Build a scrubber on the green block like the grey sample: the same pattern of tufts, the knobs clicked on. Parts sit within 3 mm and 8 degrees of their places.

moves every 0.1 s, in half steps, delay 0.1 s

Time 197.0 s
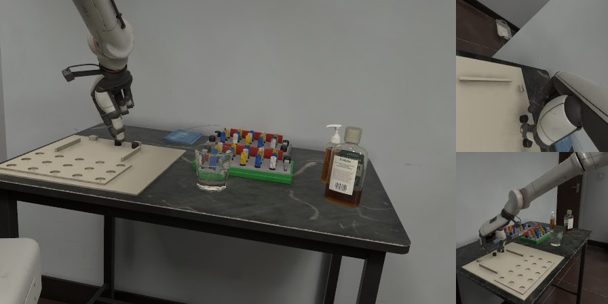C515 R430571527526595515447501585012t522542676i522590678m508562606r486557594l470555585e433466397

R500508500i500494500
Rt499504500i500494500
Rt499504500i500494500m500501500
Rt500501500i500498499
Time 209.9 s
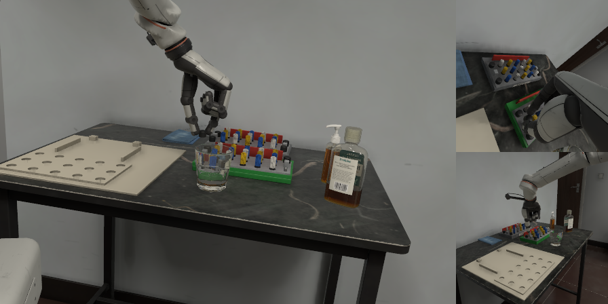C515 R492557506500600497592501540003t521548677i523584678m509562598r486558587l470557579e444461393

R603496456502492498500
R601498457502492498500
R603496458500492498500
R600496459500492500500
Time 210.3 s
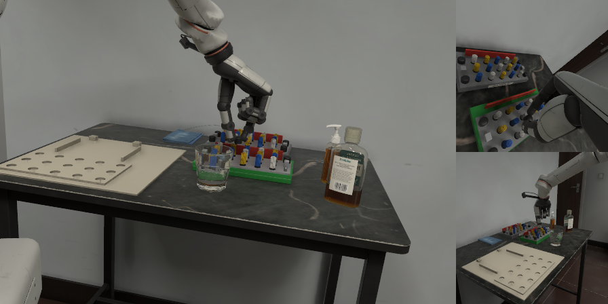C515 R517557496501600497588501547003t521548677i523584678m509562598r486558587l470557579e456457386

R600496459502492500500
R596502461502492498500
R577516466500494498500
R554528475500496498500t501506498i500496499m500500499r500501499l501500499
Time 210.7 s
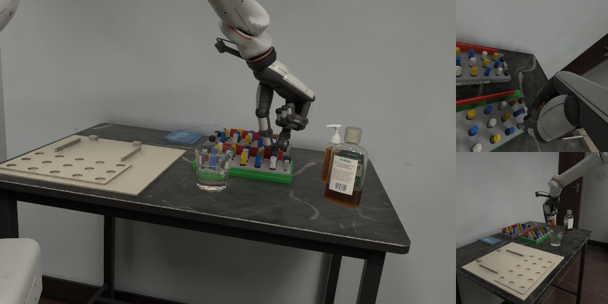C515 R537558488500600497585501552003t521548677i523584678m509562598r486558587l470557579e465458383

R528530486
R509522493
R498508498
hold
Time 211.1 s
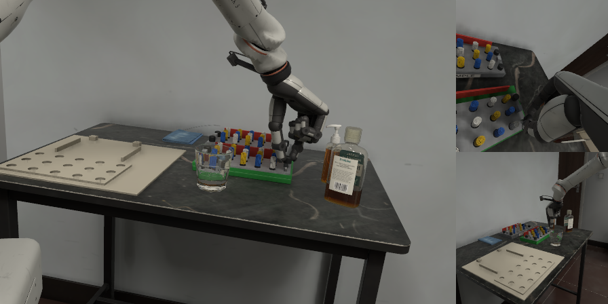C515 R541563486501600497585501553003t521549676i522584678m509562597r486559586l470557578e467459383

hold
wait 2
R496496499
hold
hold
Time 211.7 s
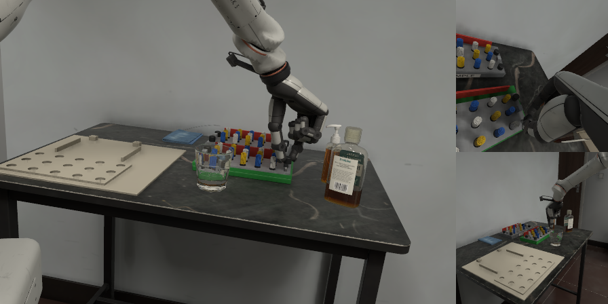C515 R541563486501600497585501552003t521549676i522584678m509562597r486559586l470557578e467459383

hold
R498500498
R496504497
R494506497
R496506497
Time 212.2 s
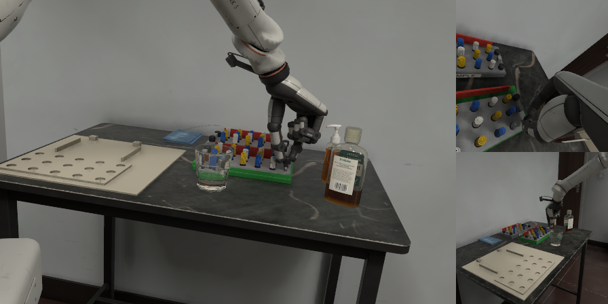C515 R541564486501600497585501552003t521549676i522584678m509562597r486559586l470557578e467459383

R498508498
R500508498
R502504498
R502504498
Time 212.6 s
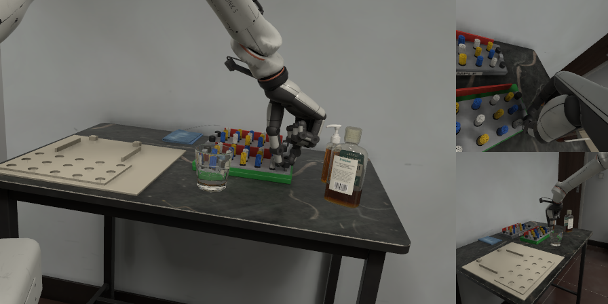C515 R541566486501600497585501553003t521549676i522584678m509562597r486559586l470557578e467460384

R501506496
R498508498
hold
R498498498
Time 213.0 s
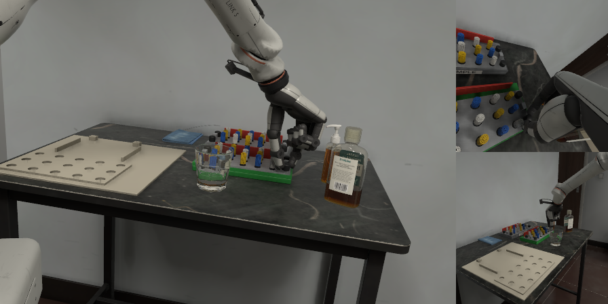C515 R541568486501600497585501553003t521549676i522584678m509562597r486559586l470557578e467461384

hold
hold
R498498498t501504499i501496499
R498500498t500501500i500499500
Rt500499500i500501500
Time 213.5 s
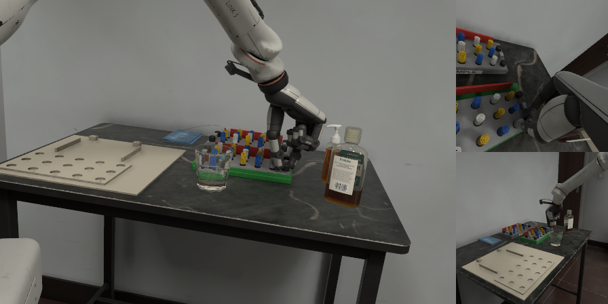C515 R541568486501600497585501553003t521548676i522584678m509562597r486559586l470557578e467461384

R498496498t500499500i500502500
Rt500498500i500502500
R498490498t500497500i499503500
R498478498t500494500i499507500m500500502r500500502l500500501
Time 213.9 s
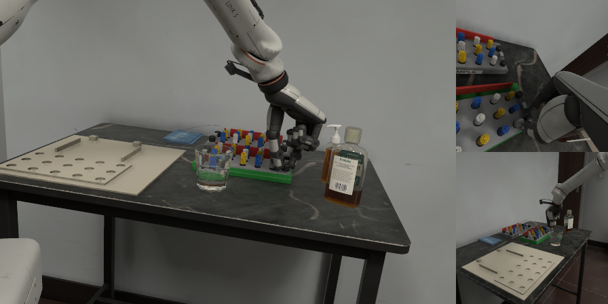C515 R541568486501600497585501553007t521546677i522586679m509562597r486559586l470557578e467461384

R500466498t500491500i499510500m500500503r500500503l500499502
R499464496505502497500m500499505r500498504l500499502
R497470495509506491500m500499504r500498504l500500502
R495476493514510486500m499500503r500500503l500500502
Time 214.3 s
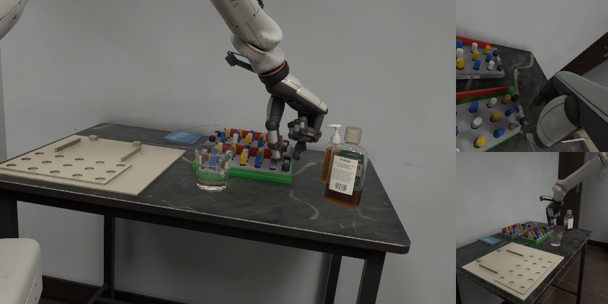C515 R541561486504600501586496551020t521537677i522596679m509561602r486557591l469556580e465457382

R495482493519512482500m499501503r500500503l500500502
R495484491521512481500l500500502
R493484493521512481500l501500502
R491486493519512482500
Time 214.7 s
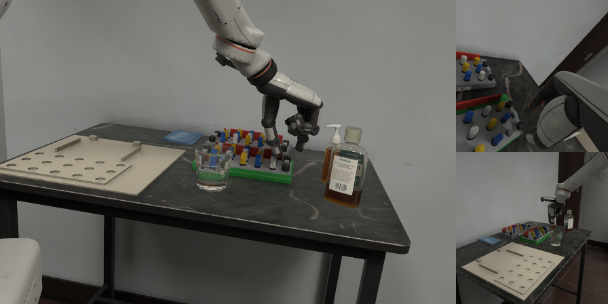C515 R541558486516598513588480543021t521537677i522597679m509562605r486557593l469556583e462452379

R491490491514510486500l501499501
R493492491510506489500l500499501
hold
hold
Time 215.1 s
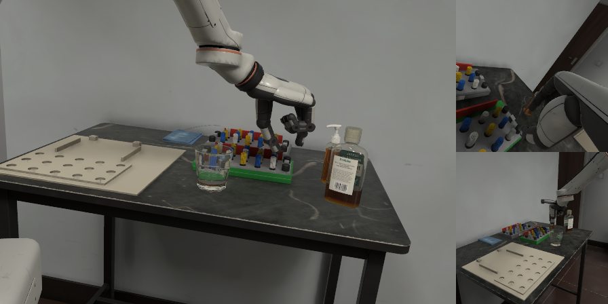C515 R540556485526594521588468536021t521537677i522597679m509562605r486557594l470556584e458450378

hold
hold
hold
R499498496
hold
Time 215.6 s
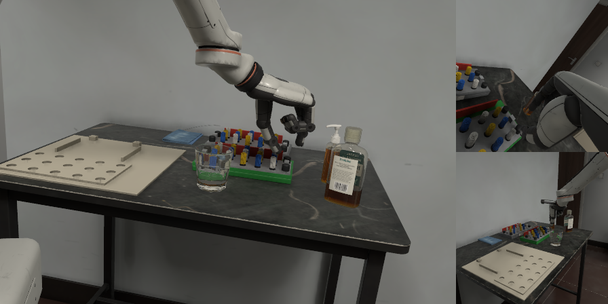C515 R540556485526594521588468535021t521537677i522597679m509562605r486557594l470555584e458450378

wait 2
Rt506503500i500504500m500500502
Rt539519497i500532499m499503524r499499507l501500502
Rt566547479i502567488m496538563r497513549l500499519
Rt565571456i507586470m495611563r491573576l490531557
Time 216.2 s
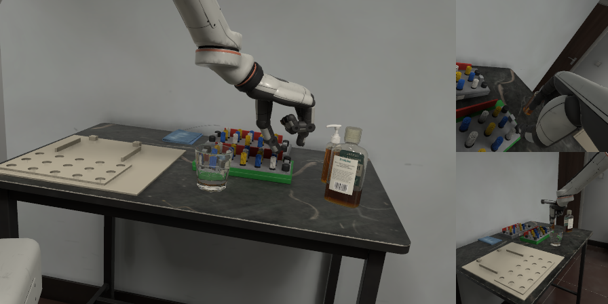C515 R540556485526594521588468535021t534541677i522606679m508561612r486556595l470555585e458450378

Rt529582440i514567466m499649511r490635544l476591552
Rt493566447i512534477r493624500l473611516
Rt479538471i509513489r498568474l481583480
Rt487511494i502499502m501507493l494533479
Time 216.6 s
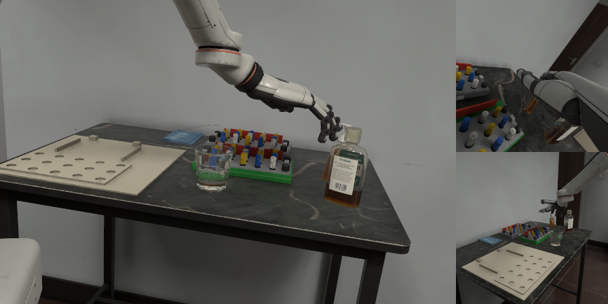C515 R540556485526594521588468535047t596633615i534696646m506707656r476679660l447638645e458450378

Rt497491508i492468525m499471520r500491506l499506494
Rt493470517i487422539m499404528r503435524l504471519
Rt479452516i489390528m501361482r508377495l516413516
Rt461440503i497406507m503389440r509382442l524391473
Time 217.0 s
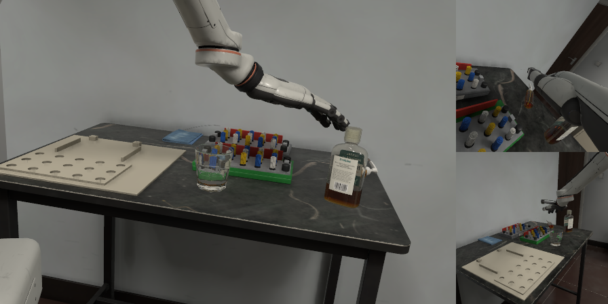C515 R540556485526594520588468536014t579634618i528664670m505675673r476674661l443663631e458450378

Rt461448492i501447496m503448433r507433430l519423441
Rl512474448
Rt486484495i500495499r501498489l504498482
Rt495496496i500495499m500499497r500500492l501500494
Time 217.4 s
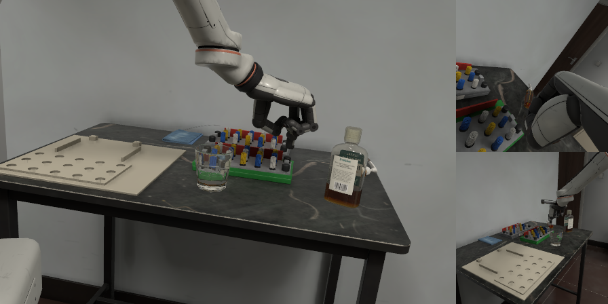C515 R540556485526594520588468535000t535567617i524571678m509562607r486556601l468555589e458450378

R500506498t496497498
R500522498i500498499
R500532498
R498532498i500501500
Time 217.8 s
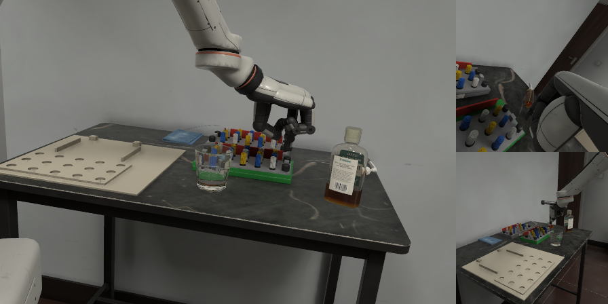C515 R540559485526594520588468536000t530563614i525567677m509562605r486557594l468555585e459451378

R498530498i500500501
R498530498
R498524498
R498524498
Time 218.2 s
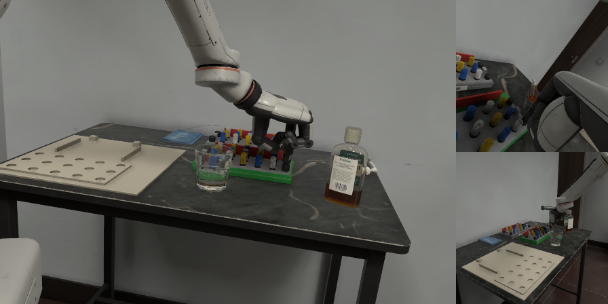C515 R540566485526594521588468535000t529563614i525568677m509562605r486557594l468555585e460454381

R497530495i500501500
R497534495
R497534495i499502501
Ri499503501
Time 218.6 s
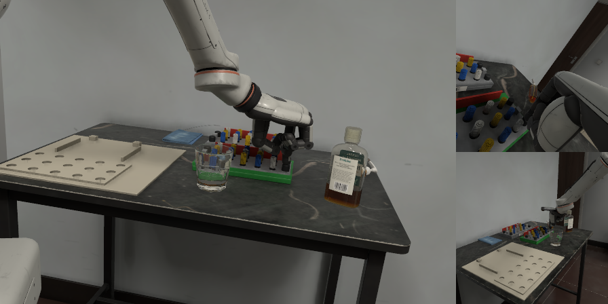C515 R540566485527594522588467535000t529562614i525567676m509562605r486557594l468555585e461454382

hold
hold
Ri500501500
R499528496i500499500
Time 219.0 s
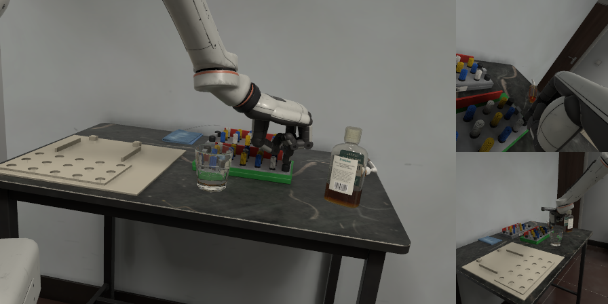C515 R540566485527594522588466535000t529563614i524568677m509562605r486557594l468555585e460454382

R497516495i500501500
R498502498i499502501
R498488498i500501500
R501476506i499502501
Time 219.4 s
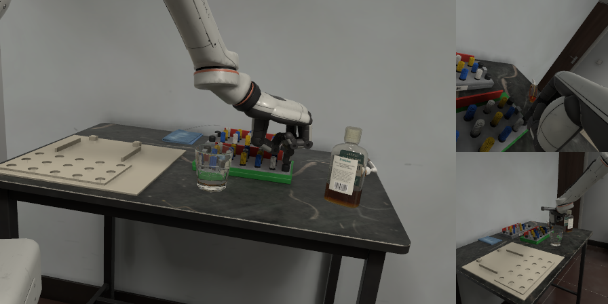C515 R540566485526594521588468535000t529563614i524570677m509562605r486557594l468555585e460454381

R503466521i500498500
R506470541
R511486564
R511506566
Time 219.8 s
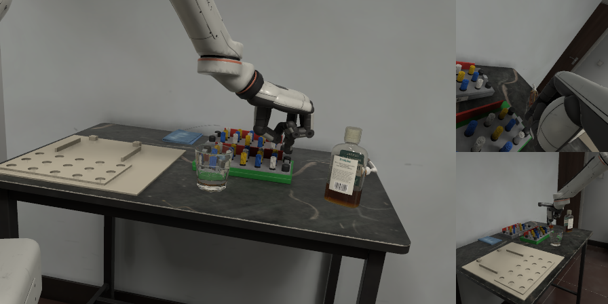C515 R541560492526594520588468535000t529563614i524568677m509562605r486557594l468555585e460454382

R507520549
R504526527
R501526510
R498524500
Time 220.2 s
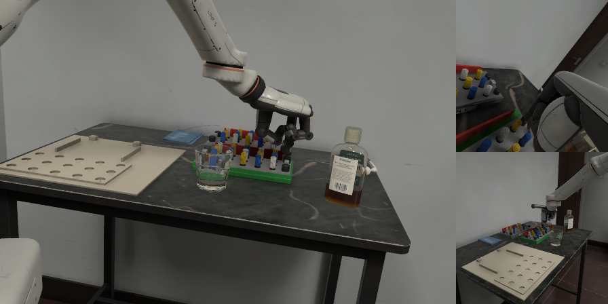C515 R543565501526595520588468535000t529563614i525567677m509562605r486557594l468555585e462464390

R497526495
R497532495
R497534495
R496536497
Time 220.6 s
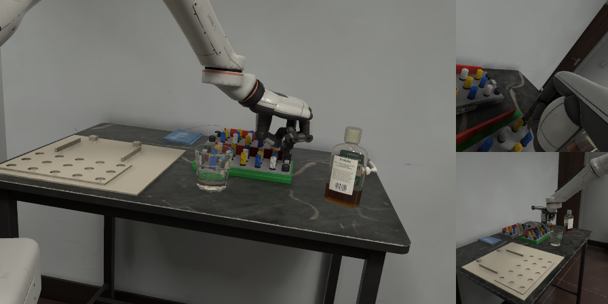C515 R543566501527594522588467535000t529563614i525567677m509562605r486557594l468555585e462465390

Ri500502501
hold
hold
R498524498
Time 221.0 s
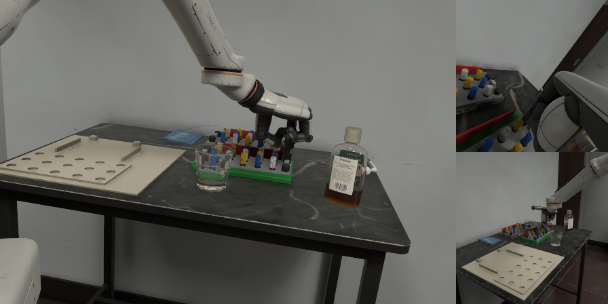C515 R543566501527594522588467535000t529563614i525568677m509562605r486557594l468555585e462465390

R498510498
R498496498
R496484499i499500500
R484470502i500499500
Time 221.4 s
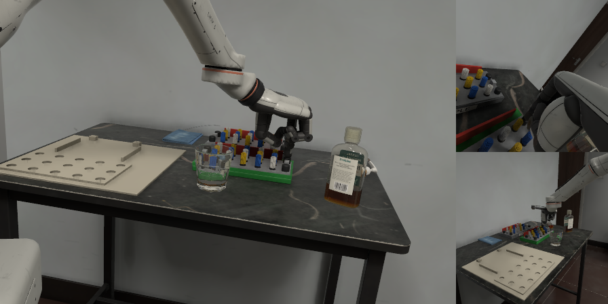C515 R543565501526594520588468535000t529563614i524569677m509562605r486557594l468555585e462464390

R465464503i500499500
R436474507
R414490512
R399496516
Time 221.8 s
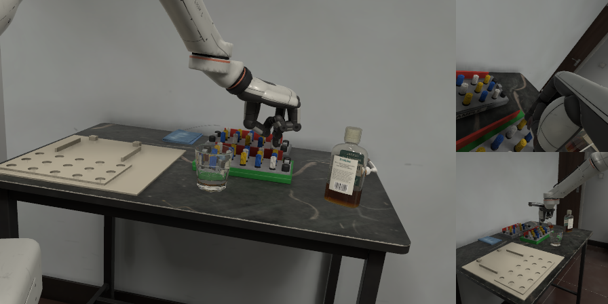C515 R533560503526594521588468535000t529563614i525567676m509562605r486557594l468555585e458461389

R393500516
R393498516
R395498518
R399502516
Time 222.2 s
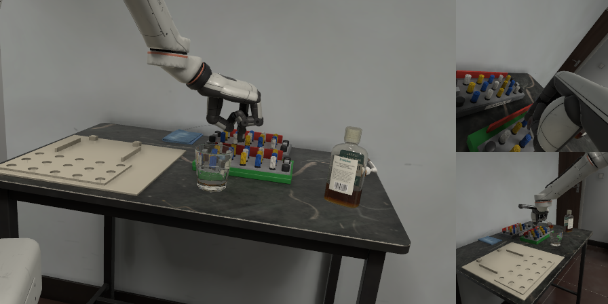C515 R511560507526594521588467535000t529563614i525567676m509562605r486557594l468555585e448458390

R407506516
R434516509
R459526504
R482530502
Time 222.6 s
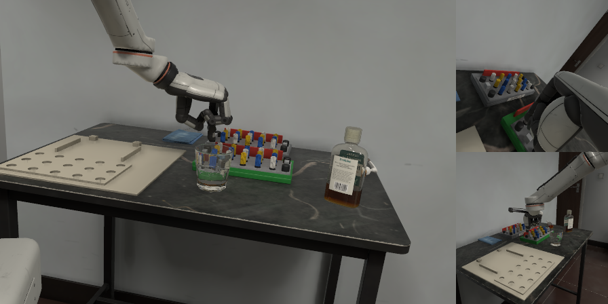C515 R494562510527594521588467535000t529563614i525567676m509562605r486557594l468555585e440459392

R494528499500500502500
R500524498
R501530496
R501534496
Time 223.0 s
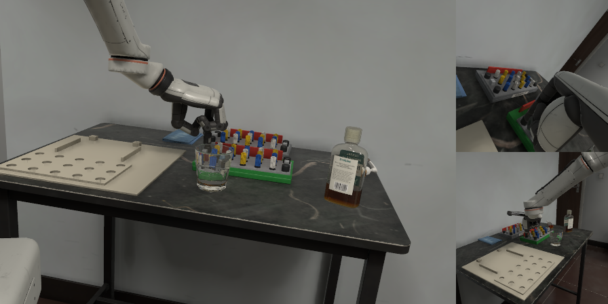C515 R492566511526594522588467535000t529563614i525567677m509562605r486557594l468555585e439461394

R501536496
R501536496i500502501
hold
hold
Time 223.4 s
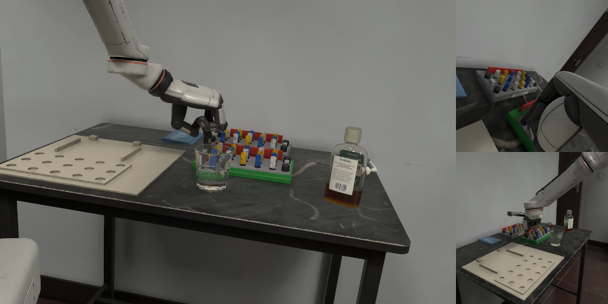C515 R492566511527594522588467534000t529563614i524568677m509562605r486557594l468555585e439461394

R503538496
R503536496
R503524496
R502510498
R502498498i500499500
R503484496
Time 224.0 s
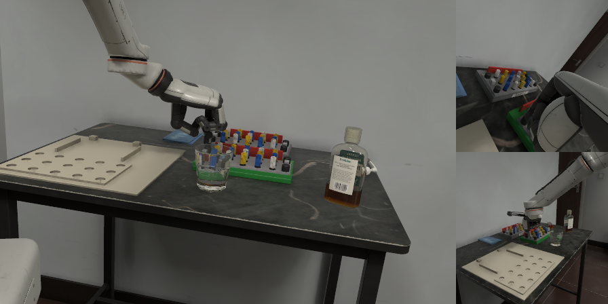C515 R492566511526594521588467535000t529563614i524569677m509562605r486557594l468555585e439461394

R500472482
R495466463
R490476440
R487494430
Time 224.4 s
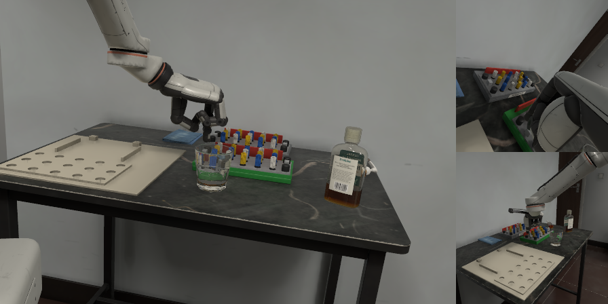C515 R492561507526594521588468535000t529563614i525567676m509562605r486557594l468555585e439456390

R490514440
R494526459
R497530479
R499530492
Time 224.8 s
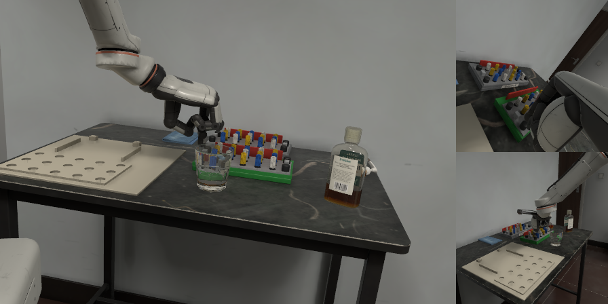C515 R489564494526594521588468535000t529563614i525567676m509562605r486557594l468555585e438450384

R498526498
R499528496
R501532496
R501536496
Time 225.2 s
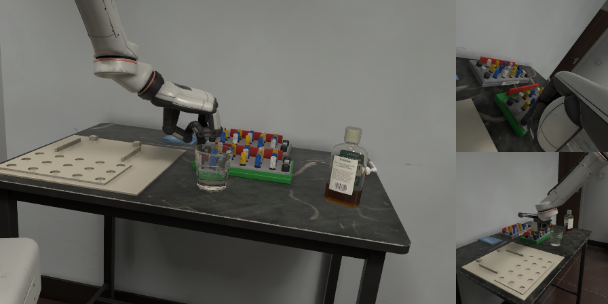C515 R489566494526594522588467535000t529563614i525567676m509562605r486557594l468555585e438451385

Ri500502501
hold
hold
R503524496
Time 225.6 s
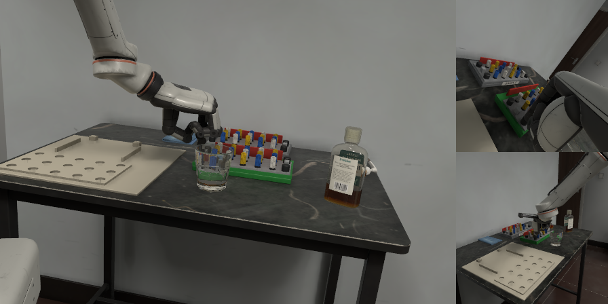C515 R489566494527594522588467534000t529563614i525568677m509562605r486557594l468555585e438451385

R502510498
R502496498i499501500
R500482498
R500456498i500499500
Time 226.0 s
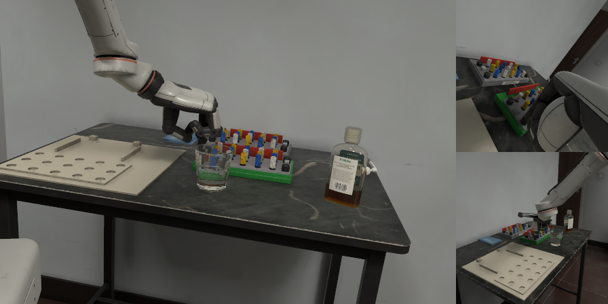C515 R489565494526594521588468535000t529563614i525568677m509562605r486557594l468555585e438451384

R501432496i500499500
R498418488
R493412479
R490416468
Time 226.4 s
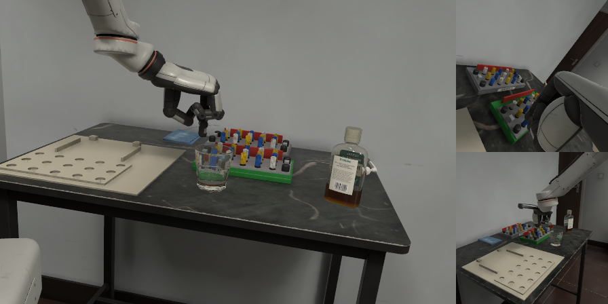C515 R489551493526594521588468535000t529563614i524568677m509562605r486557594l468555585e437443375

R489430462
R490450466
R491466475
R496484485
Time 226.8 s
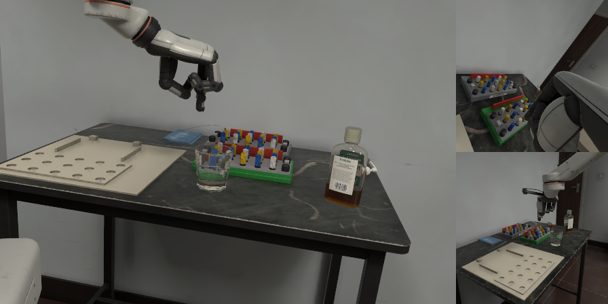C515 R487537486526594521588468535000t529563614i524568677m509562605r486557594l468555585e435437365

hold
hold
hold
Ri500501500
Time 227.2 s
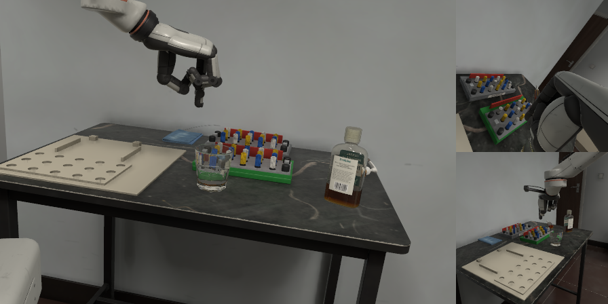C515 R486536485526594521588468535000t529563614i524568677m509562605r486557594l468555585e435436365

Rt500501511i499512503m500500506r500500501
Rt498491538i497537506m499503528r500498518l501498507
Rt494459560i498559505m497533559r498515554l501501537
Rt493426547i503570497m497576562r496566575l496535565
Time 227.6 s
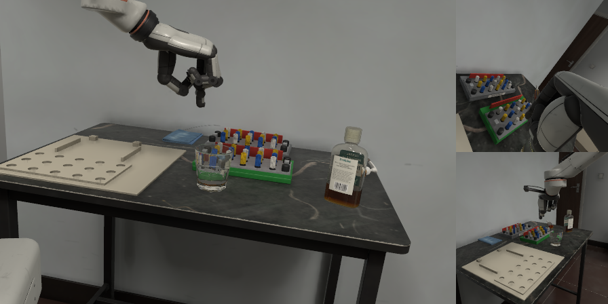C515 R486536485526594521588468535000t529563629i524578680m508561616r486555599l468554587e435436365

Rt495433522i507548495m497572540r497589556l490584553
Rt498465501i505523495m500546511r499565523l490583523
Rt499488498i504510497m501522500r500528500l498549497
Rt499495500r500514498l501516494
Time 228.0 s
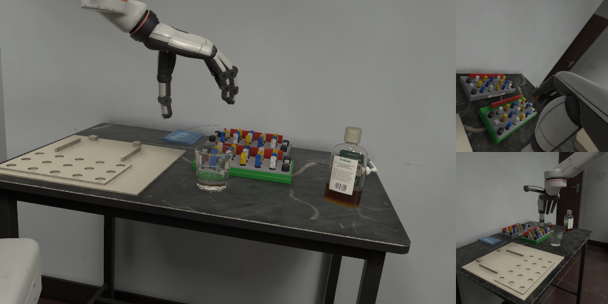C515 R486536485526594521588468535132t522489676i528645678m505639678r483638675l459635652e435436365

Rm500508500l501509495
Rr500507499
Rl500504498
Rl501500500 B500498500
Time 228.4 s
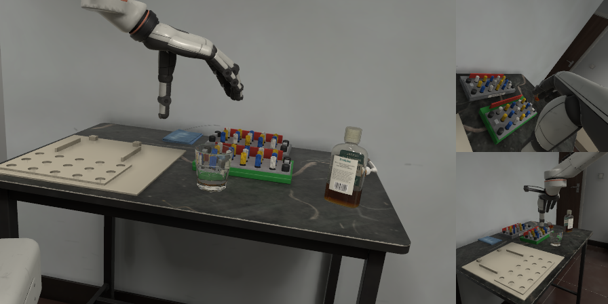C515 R486536485526594521588468535136t521485675i530649677m506649678r482650673l460646646e435436365

Rl501500500 B499493500
B498485500
Rl499501500 B497477501
B496469501
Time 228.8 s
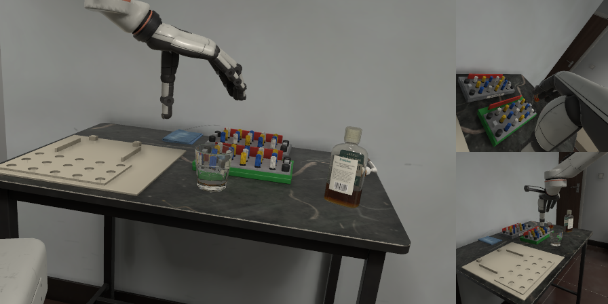C515 R489536485526594521588468535136t521485675i530649677m505649678r482650673l461646646e438436365

B494462501
B493455501
B493449501
Rl500502499 B492444501
